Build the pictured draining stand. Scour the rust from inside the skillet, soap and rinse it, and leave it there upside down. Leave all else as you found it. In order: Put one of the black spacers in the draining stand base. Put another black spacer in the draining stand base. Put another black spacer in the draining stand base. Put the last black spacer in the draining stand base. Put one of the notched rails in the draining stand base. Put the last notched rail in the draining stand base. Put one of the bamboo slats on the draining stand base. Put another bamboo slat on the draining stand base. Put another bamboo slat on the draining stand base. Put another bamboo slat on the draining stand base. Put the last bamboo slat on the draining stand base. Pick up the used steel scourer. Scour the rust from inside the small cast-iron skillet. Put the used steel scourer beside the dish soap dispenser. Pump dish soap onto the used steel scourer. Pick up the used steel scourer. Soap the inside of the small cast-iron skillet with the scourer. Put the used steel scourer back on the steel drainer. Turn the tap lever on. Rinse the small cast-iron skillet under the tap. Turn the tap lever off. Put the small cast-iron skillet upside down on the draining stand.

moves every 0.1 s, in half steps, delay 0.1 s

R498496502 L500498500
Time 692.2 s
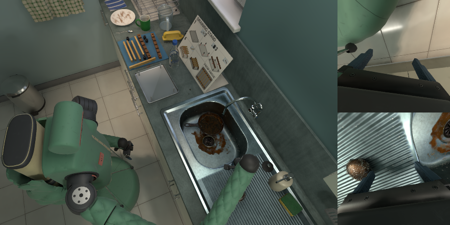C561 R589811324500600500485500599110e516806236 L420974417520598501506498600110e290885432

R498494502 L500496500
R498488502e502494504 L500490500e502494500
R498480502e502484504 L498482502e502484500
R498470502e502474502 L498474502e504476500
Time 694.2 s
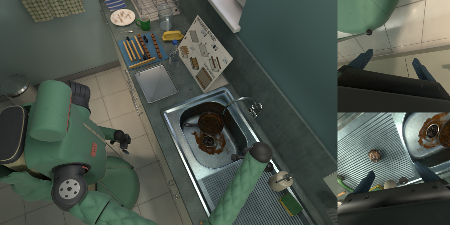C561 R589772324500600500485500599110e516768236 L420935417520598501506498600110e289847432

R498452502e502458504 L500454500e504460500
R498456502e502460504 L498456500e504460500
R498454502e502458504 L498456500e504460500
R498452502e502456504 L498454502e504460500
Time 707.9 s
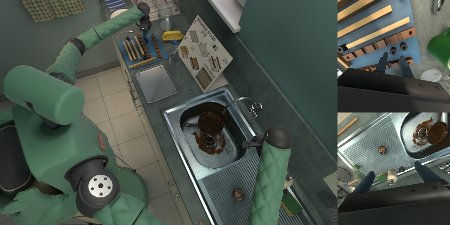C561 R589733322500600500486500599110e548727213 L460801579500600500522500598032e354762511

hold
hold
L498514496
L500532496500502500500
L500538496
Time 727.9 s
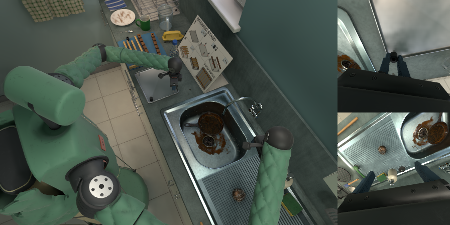C561 R589733322500600500486500599110e548727213 L508808465500600500505500600020e390771507

L496526502
L498520501
hold
hold
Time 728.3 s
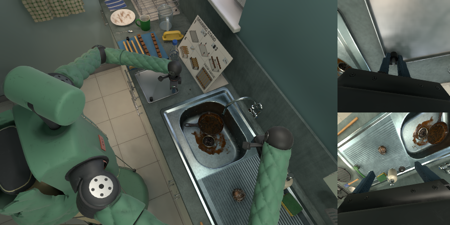C561 R589733322500600500486500599110e548727213 L508813465500600500505500600020e389772506

hold
L498502501500500500520
hold
hold
hold
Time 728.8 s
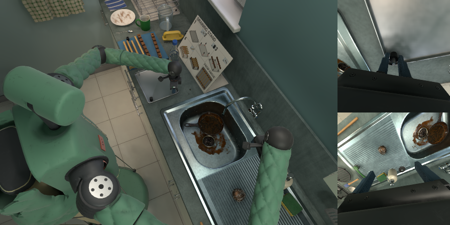C561 R589733322500600500486500599110e548727213 L508813465500600500505500600040e389772506

hold
hold
L496484500
L496458500
L498434501
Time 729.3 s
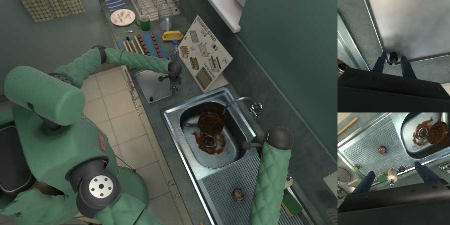C561 R589733322500600500486500599110e548727213 L508812465500600500505500600040e390771507

L498422501
L488430515500504500500
L469448541500508500500
L452470565498510501500
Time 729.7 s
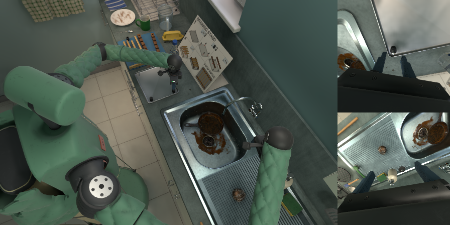C561 R589733322500600500486500599110e548727213 L507797468500600500507500600040e388765510

L439488583500514500500
L432500591500516500497
L432504591500514500500
L433502593500514500500e423450517
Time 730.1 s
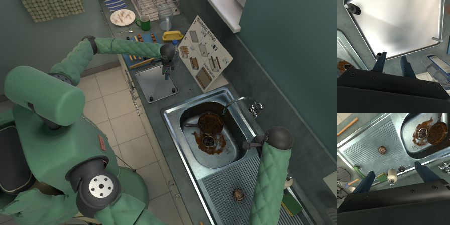C561 R589733322500600500486500599110e548727213 L495795485500600500517500599038e370756515

L435504592500516500500
L436502591500516500500
L435504589500514500500
L435502587500514500500
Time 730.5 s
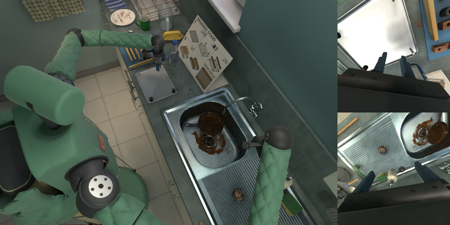C561 R589733322500600500486500599110e548727213 L481797504500600500528500596037e353745517

L434502590500516500500
L435502589500516500500
L434502590502516499500
L434500590502514499497
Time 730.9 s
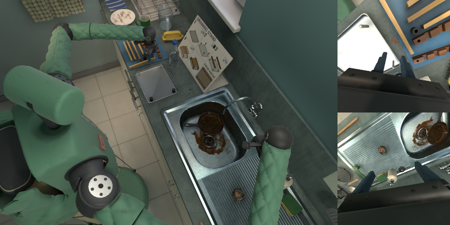C561 R589733322500600500486500599110e548727213 L467798523500600499538501592037e339734517

L434502590500514500500
L435502589500516500500
L436502586502516499500
L433500588503516501500
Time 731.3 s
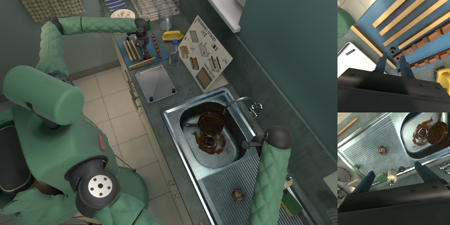C561 R589733322500600500486500599110e548727213 L454799543500600499549500587034e330725515

L435500587501514502500
L436502586500514500500
L436502586502514499500
L436500586502516499500
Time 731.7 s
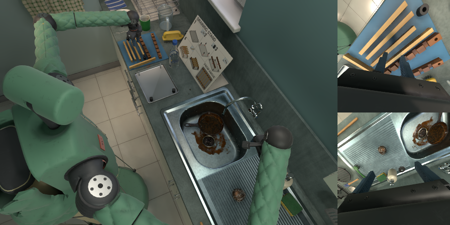C561 R589733322500600500486500599110e548727213 L440800562500600499558500581034e324719514

L435500587501516502500
L440500580500514500500
L453500562502510499500
L466498544502508499500
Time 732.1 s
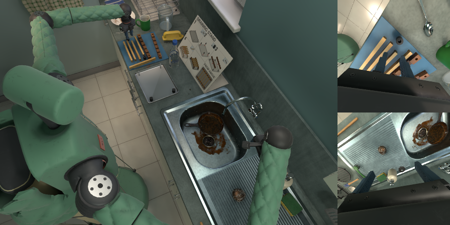C561 R589733322500600500486500599110e548727213 L427801580500600499566500575034e323717514

L484496517
hold
hold
L499496498
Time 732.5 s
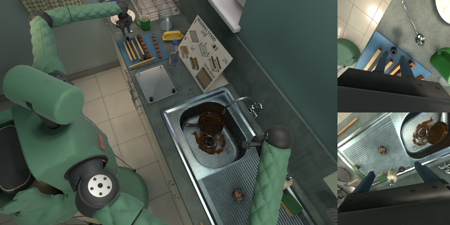C561 R589733322500600500486500599110e548727213 L424801584501600499568500573034e322716514

hold
hold
hold
L500494496
L501492493
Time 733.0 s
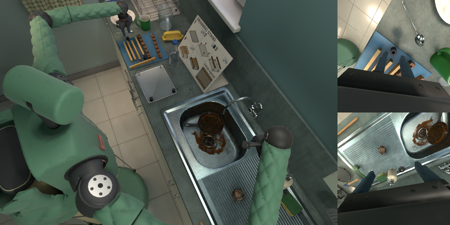C561 R589733322500600500486500599110e548727213 L424801584500600500568500573034e322716514

hold
hold
hold
L501518497501500502494
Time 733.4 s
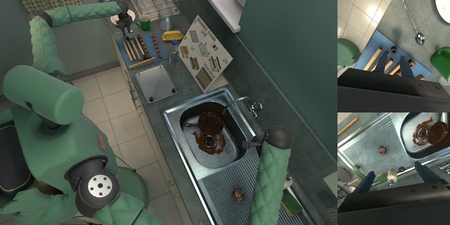C561 R589733322500600500486500599110e548727213 L425801584500600500568500573034e322716514

L503536496
L503536496
L501522497
L499516498
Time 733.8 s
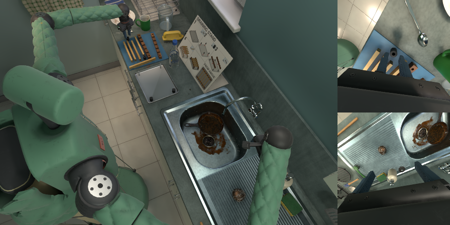C561 R589733323500600500486500599110e548727213 L425807584500600500568501573028e324720514

L498514496
L498514496
L498512496
hold
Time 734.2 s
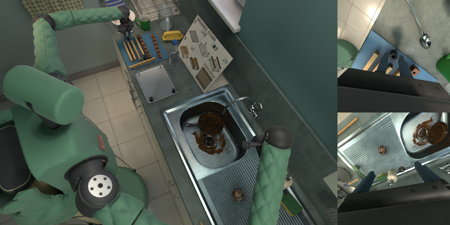C561 R589733322500600500486500599110e548727213 L425811584500600500568500573028e325721514

L499500498
L499496498500500500472
hold
hold
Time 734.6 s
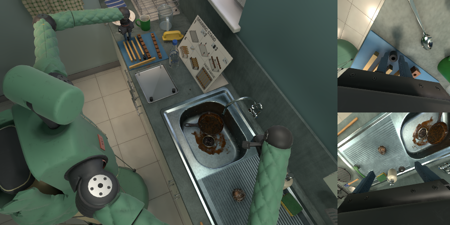C561 R589733322500600500486500599110e548727213 L425812584499600500568501573026e325722514

hold
hold
hold
L500472496
L502448490
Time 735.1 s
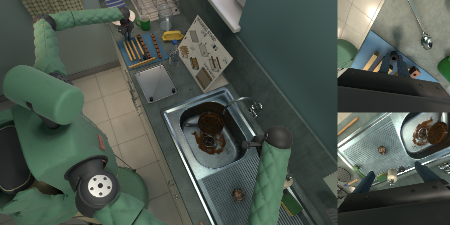C561 R589733322500600500486500599110e548727213 L425812584499600500568501573020e325721514

L508430471
L517434444
L526452419
L533476402
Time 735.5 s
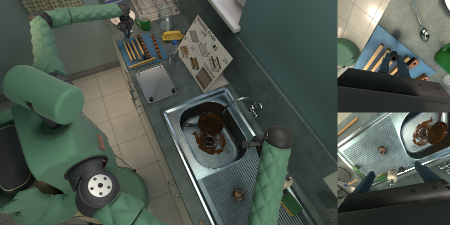C561 R589733322500600500486500599110e548727213 L428799576499600500568500573020e321714513

L538492393499500498500
L538496391
L536496394
L537496391
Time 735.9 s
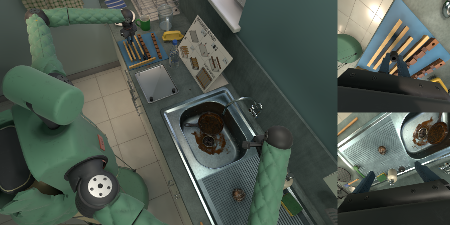C561 R589733322500600500486500599110e548727213 L436798554500600500568500573020e320712513

L538496389
L538496389
L537496391e527534509
L538498391e534542510
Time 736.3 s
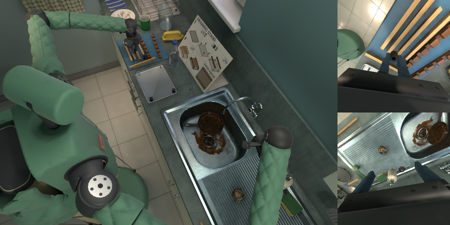C561 R589733322500600500486500599110e548727213 L444798532500600500568500573020e322716513

L538496393e539548510
L536498394e543552509
L531496406
L526496419
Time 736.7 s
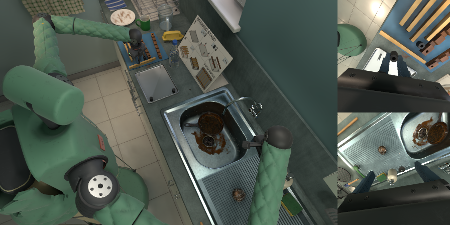C561 R589733322500600500486500599110e548727213 L452798510500600500568500573020e328723515

L515496454
L506496481
hold
L497498499
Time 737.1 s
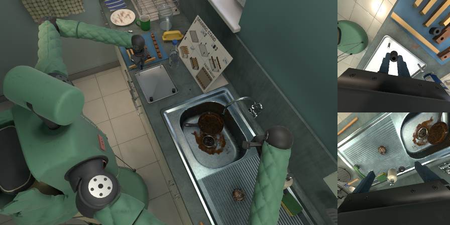C561 R589733322500600500486500599110e548727213 L455798501500600500568500573020e330726515

hold
hold
L497498499
hold
L497498499
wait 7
L484504490
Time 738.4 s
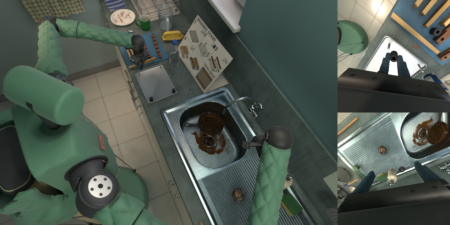C561 R589733322500600500486500599110e548727213 L455798502500600500568500573020e330726515

L469510484
L473512487
L486512494
L494516496
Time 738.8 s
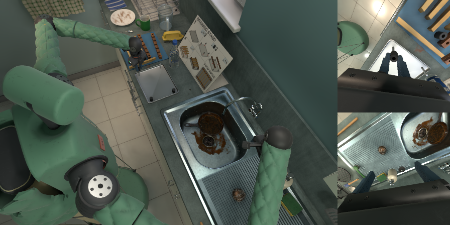C561 R589733322500600500486500599110e548727213 L450801500500600500568500573020e326723514

L499518498
L499526498
L499532498
L499534498
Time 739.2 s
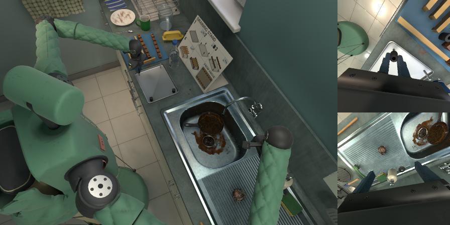C561 R589733322500600500486500599110e548727213 L450807499500600500568500573020e327725514

L499532498
L497528499
L498520496
L499508498
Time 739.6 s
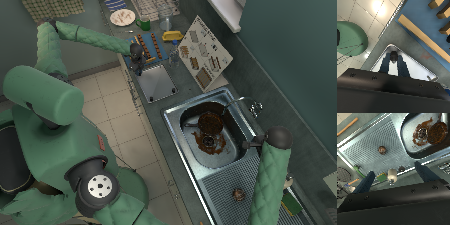C561 R589733322500600500486500599110e548727213 L450813499500600500568500573020e328728514

hold
hold
L499498498
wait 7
L499496498500500500520
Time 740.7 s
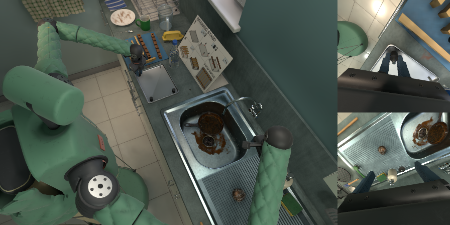C561 R589733322500600500486500599110e548727213 L450813499500600500568500573020e328728514

hold
hold
hold
L497492499
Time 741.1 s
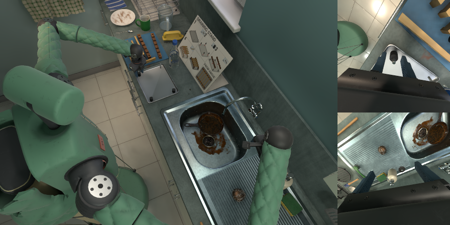C561 R589733322500600500486500599110e548727213 L450813499500600500568500573040e328728514

L497474499
L499452498
L499434498
L500430500500498500500
